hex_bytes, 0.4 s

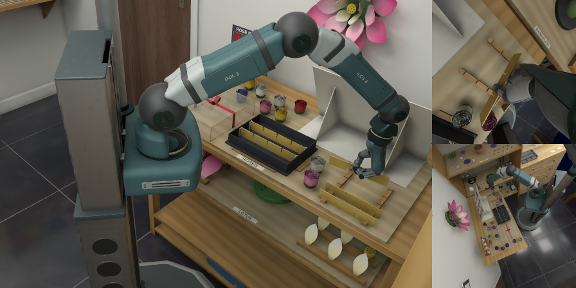R 440 755 925, -53 74 41, 49 66 -57, 0, tips 36 54 117, 21 47 121, 6 33 87. Base. Camera 859, 3 59 80, 100 -5 0

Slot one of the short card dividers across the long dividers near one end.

82361C98F7E35BA51CFFF800800800800800800800800800800800800
